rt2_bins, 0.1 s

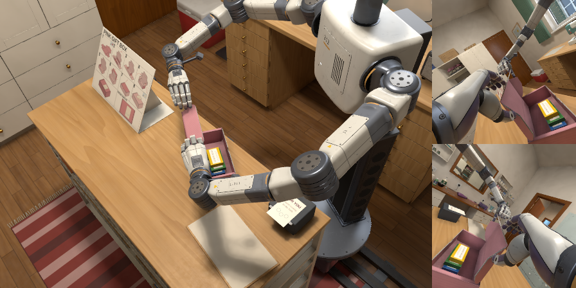R 565 -221 1070, 6 67 -74, 11 74 67, 70, tips 15 4 124, 21 89 126, 4 89 125, -13 90 122, -27 92 108. L 592 19 1070, -10 -66 -75, 7 74 -67, 70, tips 15 -4 124, 21 -89 126, 4 -89 125, -12 -90 122, -28 -89 109. Base. Camera 732 832 2092, -15 -62 -77, -95 32 -7

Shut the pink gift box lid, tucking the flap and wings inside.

0 129 134 127 128 128 128 71 128 128 128 128 128 128 128 128 128 128 128 128 128 128 128 128 122 127 128 128 128 69 128 128 128 128 128 128 128 128 128 128 128 128 128 128 128 128 128 128
